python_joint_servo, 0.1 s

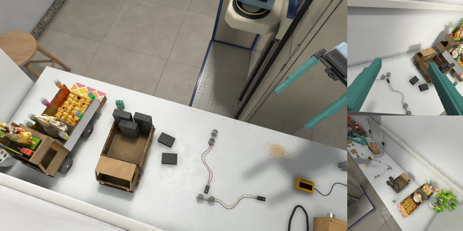R joints 6 15 47 114 -83 72 -73, 687 -18 398, 71 -55 -45, -52 -83 19, 80. Torso joints 629. Camera 965 -191 816, -40 -12 -91, -30 95 1
arm.servo_j([0.100, 0.259, 0.817, 1.985, -1.442, 1.253, -1.277])
arm.gripper.move(0.080)
torso.move(0.629)

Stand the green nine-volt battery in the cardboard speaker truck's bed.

arm.servo_j([0.125, 0.252, 0.803, 2.013, -1.438, 1.225, -1.250])
arm.gripper.move(0.045)
